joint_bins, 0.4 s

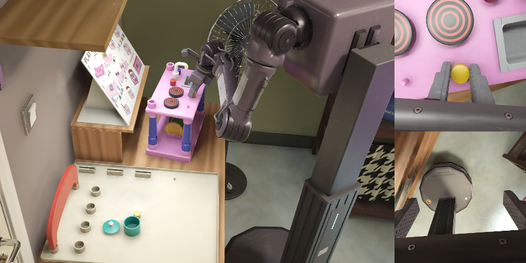R joints 120 44 -112 120 -79 18 163, 410 -171 1219, 0 0 -100, 0 -100 0, 110. L joints -4 20 -24 113 36 -92 23, 447 222 1009, 27 16 -95, 52 -86 0, 24. Torso joints 935. Base. Camera -754 1027 1995, 64 -45 -63, -53 -85 7

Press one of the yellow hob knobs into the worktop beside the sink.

128 129 128 131 128 128 130 255 128 131 127 132 128 125 130 86 129 128 128 128
